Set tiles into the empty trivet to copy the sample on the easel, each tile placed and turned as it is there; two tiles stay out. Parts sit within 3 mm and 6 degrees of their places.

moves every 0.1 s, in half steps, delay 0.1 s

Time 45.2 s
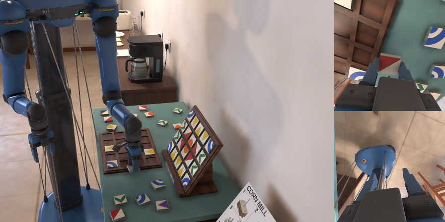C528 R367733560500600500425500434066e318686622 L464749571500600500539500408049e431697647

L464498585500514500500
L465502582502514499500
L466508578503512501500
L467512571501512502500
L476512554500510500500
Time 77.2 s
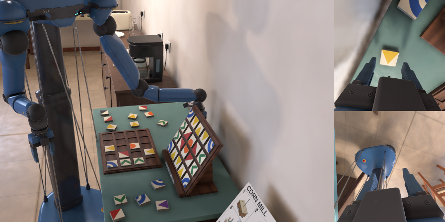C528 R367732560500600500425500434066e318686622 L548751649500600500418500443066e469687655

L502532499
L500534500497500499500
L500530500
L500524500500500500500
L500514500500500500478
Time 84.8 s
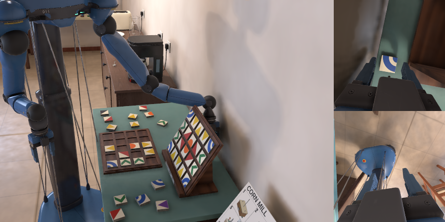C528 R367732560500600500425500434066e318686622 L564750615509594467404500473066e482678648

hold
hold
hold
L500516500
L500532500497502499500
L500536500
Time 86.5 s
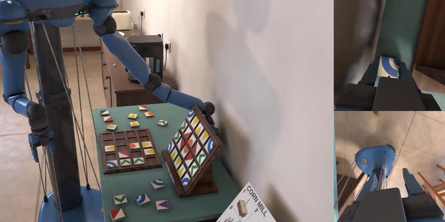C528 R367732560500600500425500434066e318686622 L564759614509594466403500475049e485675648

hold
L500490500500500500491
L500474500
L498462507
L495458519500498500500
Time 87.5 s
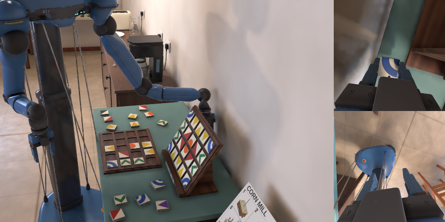C528 R367732560500600500425500434066e318686622 L557743634515594468409501457049e470687656

L445480547501464502500
L439482524501464502500
L433484509500464500500
L428484502500464500500
L426484497501464502500
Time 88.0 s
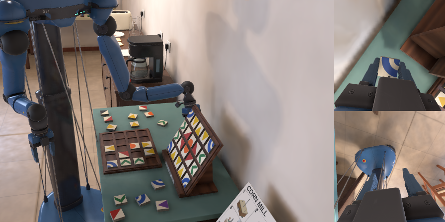C528 R367733560500600500425500434066e318686622 L541739639524594475427500432049e447695657

L426482492500466500500
L425484490500466500500
L425484490498464501500
L424486487498464501500
L424488480501464502500
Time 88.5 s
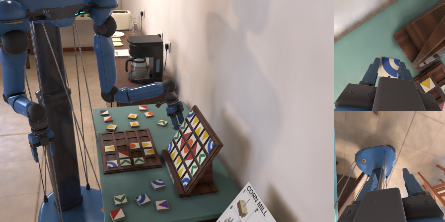C528 R367732560500600500425500434066e318686622 L520734636531594484455500411049e425698658

L424492471501466502500
L424500459500466500500
L427508445500464500500
L437516432498466501500
L451526423498468501500
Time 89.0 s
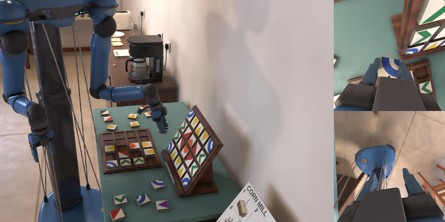C528 R367732560500600500425500434066e318686622 L500735624535594496487500401049e412696667

L461534416498470501500
L470538411498470501500
L477540413499472503500
L478542416501474502500
L483538429500478500500
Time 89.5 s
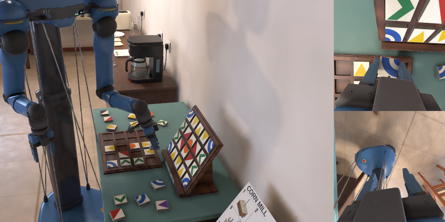C528 R367732560500600500425500434066e318686622 L491746600535594506514501401049e424698661

L489528449498484501500
L492518469498490501500
hold
L499500498
hold
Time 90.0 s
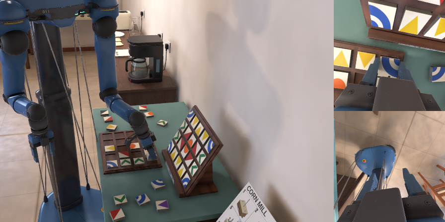C528 R367732560500600500425500434066e318686622 L489750593534594508522500403049e428698656

hold
L500510500499500503500
L498520501499498503500
L498522501
L500518500
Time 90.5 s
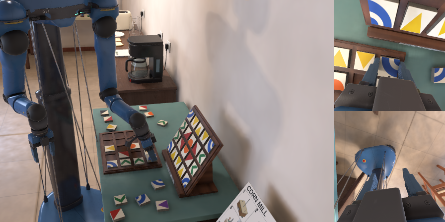C528 R367732560500600500425500434066e318686622 L489754593533594508523500403049e428698656

L500514500
L500510500
L500506500
L498504501500500500510
L498502501500500500506
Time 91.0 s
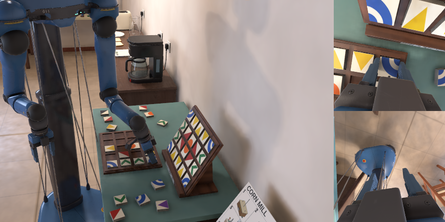C528 R367732560500600500425500434066e318686622 L489756593533594508523500403049e428698656

hold
hold
L500496500
L500484500
L501472502
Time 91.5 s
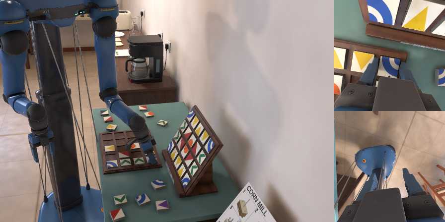C528 R367732560500600500425500434066e318686622 L489755593533594508523500403055e428698656

L500468517500500504500
L499470537498500507511
L498476561496500512500
L499482580496500517500
L500488594496498519500
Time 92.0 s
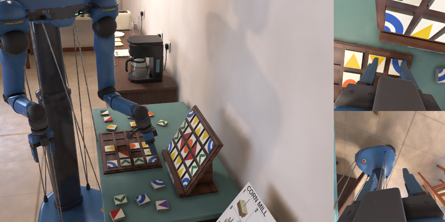C528 R367733560500600500425500434066e318686622 L489748605524597505523499403062e423698663

L505496601496498519500
L509502601495498521500
L512504598495498521500
L516504597496498519500
L519502598498498518500
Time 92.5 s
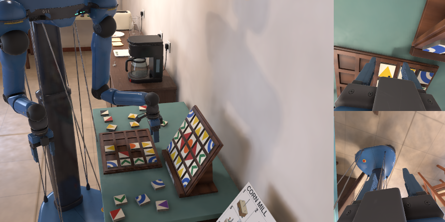C528 R367732560500600500425500434066e318686622 L492748633506600500525499403066e415697663

L520502600498496516500
L518502602497496514500
L509500606499496513500
L499498608499496509500
L490500607501496504500
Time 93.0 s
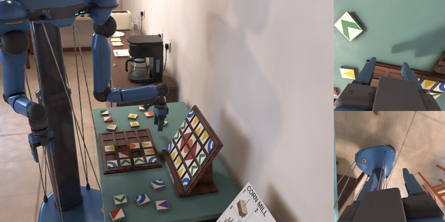C528 R367732560500600500425500434066e318686622 L495748661493600496528498404066e419697658

L482502608503494501500
L476500608503494501500
L473500607504494499500
L470502604505494496500
L467504603506494493500
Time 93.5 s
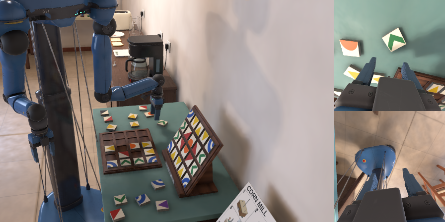C528 R367732560500600500425500434066e318686622 L488748690494600496533499406066e421698655

L468508599506494493500
L468510590504496494500
L474512572505496496500
L483512550
L492506524
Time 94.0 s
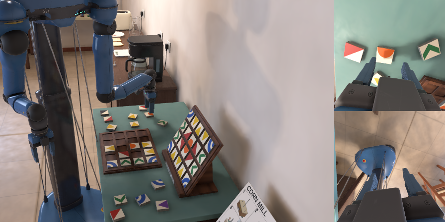C528 R367732560500600500425500434066e318686622 L480751712499600499537499407066e424698656

L499500509502500499500
L501500502
hold
L500502500
L501516502
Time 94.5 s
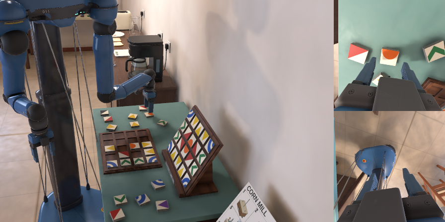C528 R367732560500600500425500434066e318686622 L480752713500600500537500407066e424698656

L503530503
L503536503
L503532501502500499500
L500524500
L499514498
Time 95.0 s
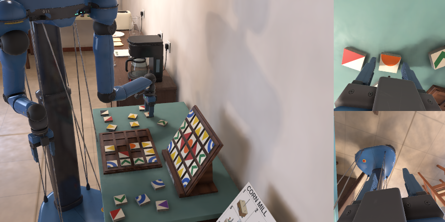C528 R367732560500600500425500434066e318686622 L480760713500600500537500407066e424698656

hold
L500500500
L500500500500500500478
hold
hold
hold
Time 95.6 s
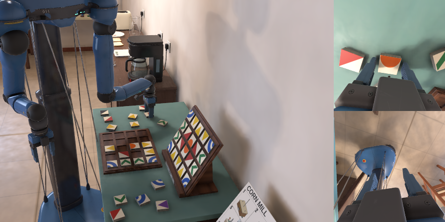C528 R367732560500600500425500434066e318686622 L480760713500600500537500407050e424698656

hold
hold
L500496500
L500482500500500500490
L500468500
L505462490
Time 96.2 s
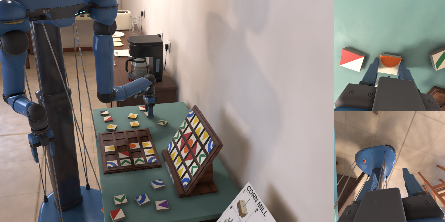C528 R367732560500600500425500434066e318686622 L480758713500600500537500407049e424698656

L512460476
L525464454500502500500
L534470433
L539482418498502501500
L543494412498504501500
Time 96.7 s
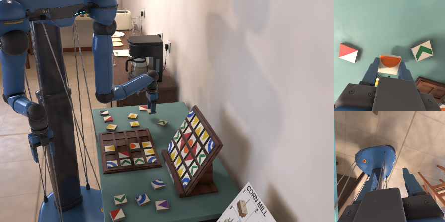C528 R367732560500600500425500434066e318686622 L486748701500600501536501407049e421698655

L544498408
L540500405499504498500
L535500403
L529500403497504499500
L519500400
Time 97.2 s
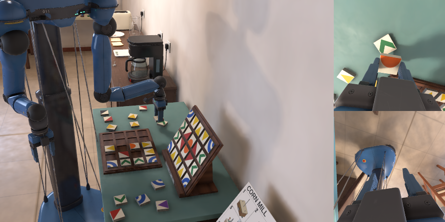C528 R367732560500600500425500434066e318686622 L497748675500600501533501406049e420697657

L508500398498504501500
L493500400
L479500401497504499500
L463500405497504499500
L449500413498504501500
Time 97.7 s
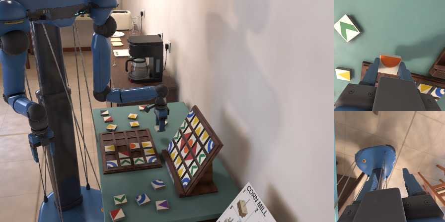C528 R367732560500600500425500434066e318686622 L496748648500600501530501405049e416697660

L434500425498504501500
L424500433
L415500443498504501500
L409500449
L407502455500504500500
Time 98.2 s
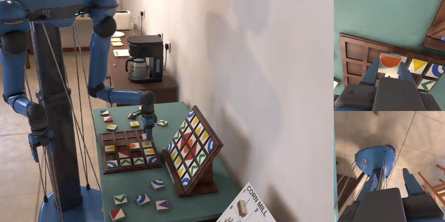C528 R367732560500600500425500434066e318686622 L476748629500600501526501404049e407695671

L407504459
L409510465499502503500
L417512470499504503500
L435512476
L455510483
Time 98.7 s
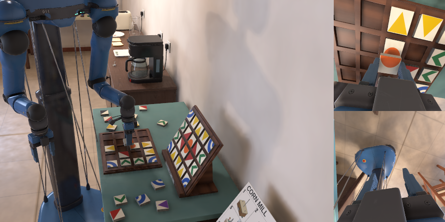C528 R367732560500600500425500434066e318686622 L452750619501600501523501403049e410692686

L476508492498500501500
hold
hold
hold
L502508499
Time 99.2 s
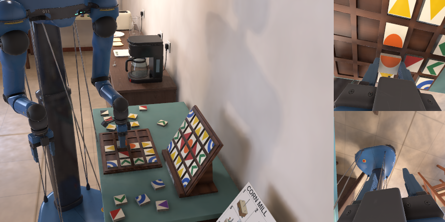C528 R367732560500600500425500434066e318686622 L448751617500600500523500403049e411691688

L502518499
L501522497
L500520500
L500514500
L498510501
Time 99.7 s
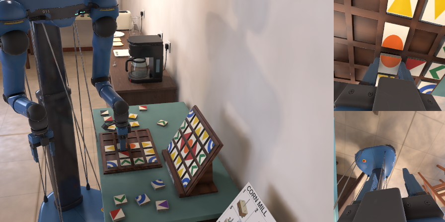C528 R367732560500600500425500434066e318686622 L448756617500600500523500403049e411692688

L500506500
L500504500500500500510
L500502500500500500506
L500500500
hold
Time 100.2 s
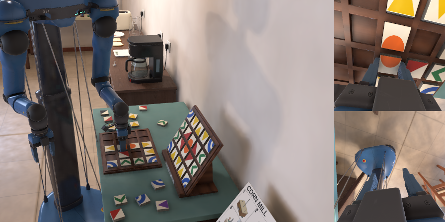C528 R367732560500600500425500434066e318686622 L448757617500600500523500403054e411692688

L500498500
L500486500
L500472500
L500468500
L500472500500500500511
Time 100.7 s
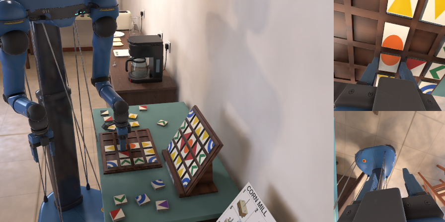C528 R367732560500600500425500434066e318686622 L448752617500600500523500403055e411691688

L500474500
L500478500
L500488500
L500496500
hold
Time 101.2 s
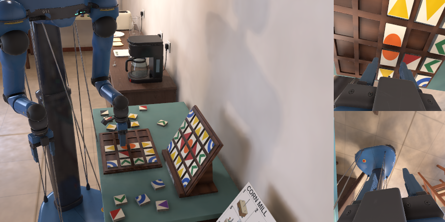C528 R367732560500600500425500434066e318686622 L448748617500600500523500403055e411691688

hold
hold
hold
B500500502
B499499510
B497498520
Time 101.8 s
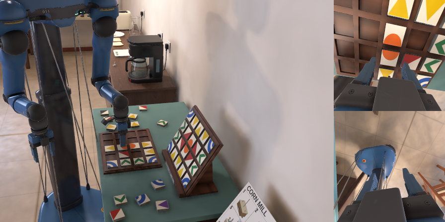C528 R368732560500600500426500433066e318686621 L448748618500600500524500403066e410691688

B495498530
L498498501 B494497540
B493496549
B492495557
B492495564
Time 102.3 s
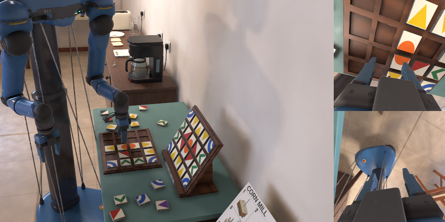C528 R377732561500600500438500422066e317686614 L446748632500600500540500408066e398691695

B491494570
B490494574
B489494577
B490494578
B490493578
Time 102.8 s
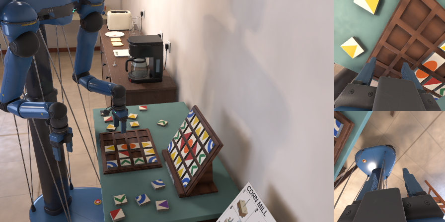C528 R390732566500600500459500409066e320686601 L440748652500600500562500421066e374691701

B490493577
B490494573
B491495568
B491495563
B492495556
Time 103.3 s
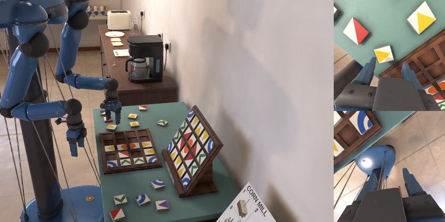C528 R403732575500600500486500401066e326686589 L427748672500600500581500442066e351691701

B493496548
B495497538
B496498529
B498499518
B499500508
